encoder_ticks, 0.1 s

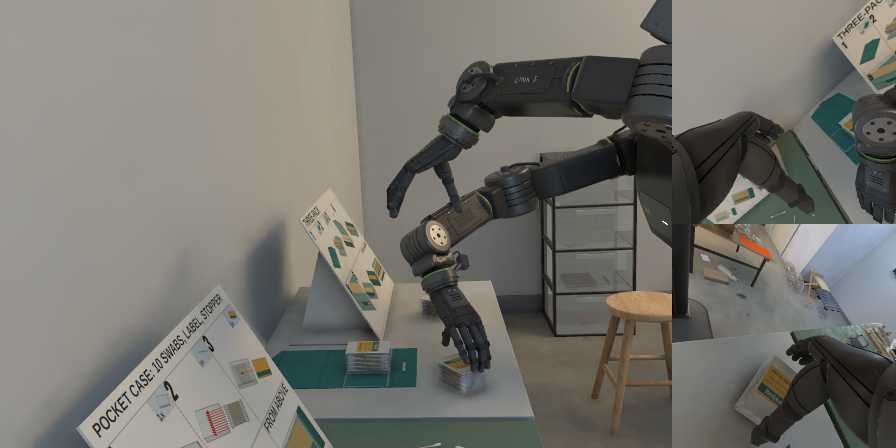R joints 76 -6 -91 53 110 -70 -74, 475 146 55, 4 -6 -100, -58 81 -7, 81, tips 13 -16 101, 18 93 101, 4 94 103, -10 95 100, -24 92 83. L joints 133 53 -117 112 85 -68 58, 527 216 325, 0 0 -100, -100 0 0, 81, tips 13 10 103, 18 -89 104, 3 -90 105, -11 -90 102, -24 -88 86. Torso joints 700. Base. Camera 489 1341 532, 16 -97 -19, -99 -15 -7
2911,1984,1014,2654,3302,1247,1208,81,13,-16,101,18,93,101,4,94,103,-10,95,100,-24,92,83,3564,2656,719,3319,3018,1269,2712,81,13,10,103,18,-89,104,3,-90,105,-11,-90,102,-24,-88,86,700,0,0,2048

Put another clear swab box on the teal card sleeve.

2881,1973,1008,2624,3288,1261,1181,81,13,-16,101,18,94,101,4,95,103,-10,95,100,-23,92,83,3565,2656,719,3320,3018,1269,2712,81,13,10,103,18,-89,104,3,-90,105,-11,-90,102,-24,-88,86,700,0,0,2048
